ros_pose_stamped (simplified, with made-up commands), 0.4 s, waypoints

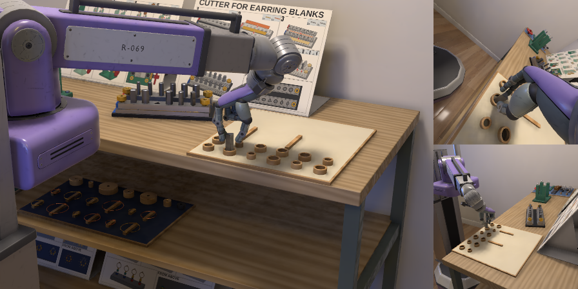R 497 -207 52, 0 0 -100, -1 100 0, 22, tips 15 30 122, 24 66 123, 6 66 123, -9 31 78, -18 32 70. Base. Camera -864 -854 626, 83 42 -37, 45 -89 1
pose: {position: {x: 0.4969, y: -0.2067, z: 0.0523}, orientation: {x: -0.004, y: 1.000, z: -0.001, w: 0.002}}
gripper: {position: 0.0215}
thumb: {thumb_x: 0.0147, thumb_y: 0.0296, thumb_z: 0.1219}
index: {index_x: 0.0238, index_y: 0.0660, index_z: 0.1229}
middle: {middle_x: 0.0065, middle_y: 0.0663, middle_z: 0.1230}
ring: {ring_x: -0.0085, ring_y: 0.0313, ring_z: 0.0785}
little: {little_x: -0.0180, little_y: 0.0320, little_z: 0.0700}
base: {forward: 0.0000, left: 0.0000, turn_left: 0.000}

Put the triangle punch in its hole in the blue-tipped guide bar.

pose: {position: {x: 0.4968, y: -0.2070, z: 0.0485}, orientation: {x: -0.003, y: 1.000, z: -0.002, w: 0.002}}
gripper: {position: 0.0220}
thumb: {thumb_x: 0.0148, thumb_y: 0.0298, thumb_z: 0.1219}
index: {index_x: 0.0238, index_y: 0.0666, index_z: 0.1229}
middle: {middle_x: 0.0065, middle_y: 0.0667, middle_z: 0.1230}
ring: {ring_x: -0.0086, ring_y: 0.0312, ring_z: 0.0781}
little: {little_x: -0.0177, little_y: 0.0322, little_z: 0.0705}
